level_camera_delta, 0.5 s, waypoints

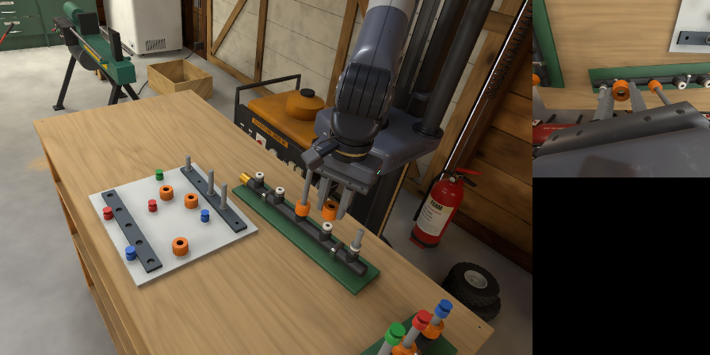R 160 427 492, 0 100 1, -83 0 56, 28. Base. Camera 577, 6 60 80, 100 -10 0

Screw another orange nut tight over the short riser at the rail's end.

R562508486500480499472 B500500500
